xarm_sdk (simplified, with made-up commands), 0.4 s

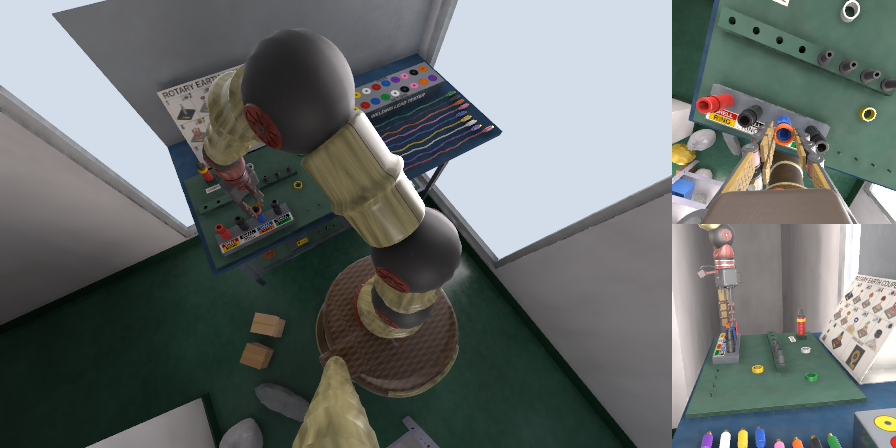R 510 206 989, 1 1 -100, 40 -92 0, 30. Camera 29 165 1737, 36 -20 -91, -48 -88 0
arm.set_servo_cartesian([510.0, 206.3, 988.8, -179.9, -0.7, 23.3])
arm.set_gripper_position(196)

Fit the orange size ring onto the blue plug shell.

arm.set_servo_cartesian([509.3, 205.8, 971.4, -179.9, -0.7, 23.3])
arm.set_gripper_position(136)
